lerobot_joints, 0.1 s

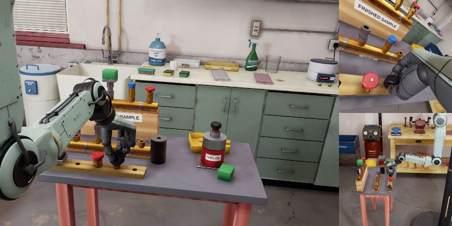R joints -13 -8 107 -15 -66 25, 521 70 71, 0 0 -100, 98 -18 0, 18, tips 19 35 148, 31 73 150, 8 73 149, -13 48 77. Torso joints 835. Base. Camera -210 -403 530, 87 35 -34, 39 -92 5
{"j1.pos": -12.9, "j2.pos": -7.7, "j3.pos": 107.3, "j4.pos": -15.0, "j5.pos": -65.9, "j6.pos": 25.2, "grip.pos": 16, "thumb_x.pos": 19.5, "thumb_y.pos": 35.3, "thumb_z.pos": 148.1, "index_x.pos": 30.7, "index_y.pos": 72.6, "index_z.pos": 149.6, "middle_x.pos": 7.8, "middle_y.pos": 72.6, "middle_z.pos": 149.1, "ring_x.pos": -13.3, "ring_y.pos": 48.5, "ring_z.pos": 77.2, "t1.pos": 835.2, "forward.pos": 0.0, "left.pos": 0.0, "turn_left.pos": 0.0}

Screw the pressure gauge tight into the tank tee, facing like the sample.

{"j1.pos": -12.9, "j2.pos": -7.7, "j3.pos": 107.3, "j4.pos": -15.0, "j5.pos": -65.9, "j6.pos": 25.2, "grip.pos": 2, "thumb_x.pos": 23.6, "thumb_y.pos": 73.0, "thumb_z.pos": 132.4, "index_x.pos": 27.7, "index_y.pos": 53.6, "index_z.pos": 142.6, "middle_x.pos": 6.8, "middle_y.pos": 54.6, "middle_z.pos": 141.1, "ring_x.pos": -13.3, "ring_y.pos": 48.5, "ring_z.pos": 73.2, "t1.pos": 835.3, "forward.pos": 0.0, "left.pos": 0.0, "turn_left.pos": 0.0}
